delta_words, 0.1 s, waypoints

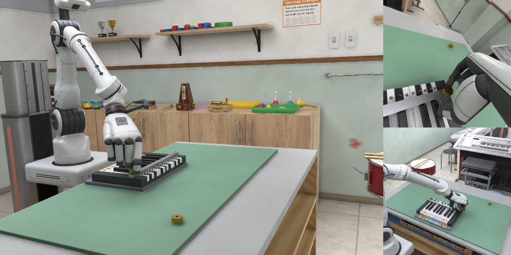R -193 330 1107, 3 100 -5, 36 -5 -93, 8, tips 25 46 154, 25 87 156, 9 64 89, -15 61 79, -31 60 72. Base. Camera 387, -1 17 99, 100 4 0

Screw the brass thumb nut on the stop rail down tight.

R left 1 up 1 cw 7 close 8t502516493i503484492m500500500r500501500l501499500 B500500500
